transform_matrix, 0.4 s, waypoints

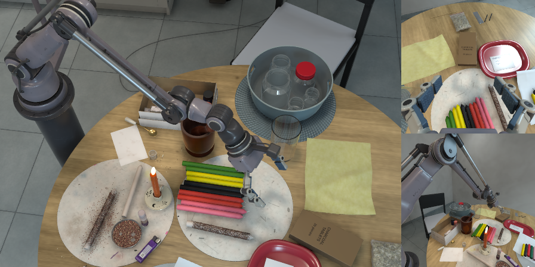R 656 -210 147, 57 -26 -78, -39 -92 1, 106. Camera 608 -759 1219, -12 53 -84, 99 15 -4
matrix: 0.718 -0.393 0.574 0.656 -0.299 -0.919 -0.256 -0.210 0.628 0.013 -0.778 0.147; gripper: 0.106

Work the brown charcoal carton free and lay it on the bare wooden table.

done
